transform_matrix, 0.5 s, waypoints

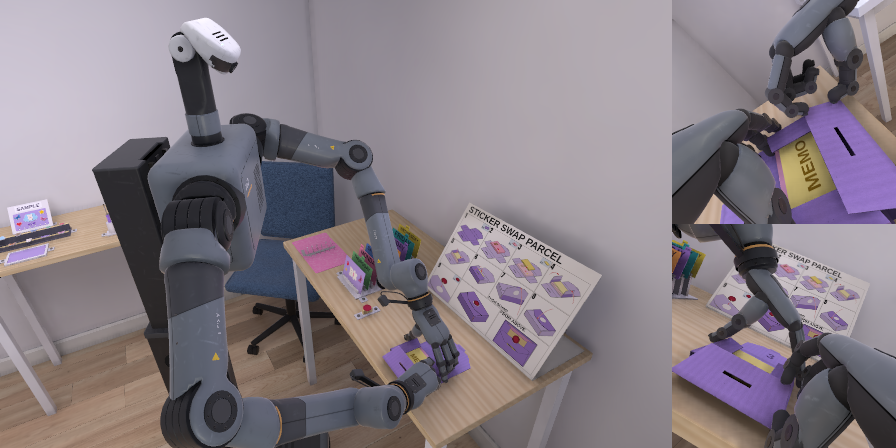R 478 -185 26, 19 44 -88, 81 43 40, 16, tips 18 24 107, 26 69 108, 6 44 75, -13 40 66. L 517 -104 19, -3 -2 -100, -52 85 0, 96, tips 15 31 112, 31 -120 117, 6 -99 126, -17 -100 121. Base. Camera 300 -827 852, 0 86 -50, 100 -3 -5
right matrix: -0.555 0.809 0.194 0.478 0.785 0.433 0.442 -0.185 0.273 0.398 -0.876 0.026; gripper: 0.016; thumb: 0.018 0.024 0.107; index: 0.026 0.069 0.108; middle: 0.006 0.044 0.075; ring: -0.013 0.040 0.066
left matrix: -0.854 -0.519 -0.032 0.517 -0.519 0.855 -0.017 -0.104 0.036 0.002 -0.999 0.019; gripper: 0.096; thumb: 0.015 0.031 0.112; index: 0.031 -0.120 0.117; middle: 0.006 -0.099 0.126; ring: -0.017 -0.100 0.121
base: 0.000 0.000 0.000

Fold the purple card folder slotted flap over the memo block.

right matrix: -0.523 0.840 0.143 0.476 0.805 0.432 0.406 -0.186 0.279 0.327 -0.903 0.024; gripper: 0.018; thumb: 0.018 0.023 0.108; index: 0.026 0.072 0.110
left matrix: -0.854 -0.518 -0.049 0.516 -0.518 0.855 -0.010 -0.103 0.047 0.017 -0.999 0.014; thumb: 0.016 0.031 0.112; index: 0.031 -0.121 0.116; middle: 0.006 -0.103 0.124
